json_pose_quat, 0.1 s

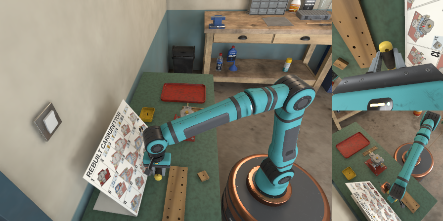R 602 417 59, 0 0 -100, 95 31 0, 32. Camera 338 846 871, 33 -67 -66, -91 -41 -4
{"arm": {"position": [0.602, 0.417, 0.059], "rotation": [0.002, -0.589, -0.808, -0.001], "gripper": 0.032}}

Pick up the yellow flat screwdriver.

{"arm": {"position": [0.544, 0.410, 0.084], "rotation": [0.003, -0.422, -0.907, 0.000], "gripper": 0.023}}
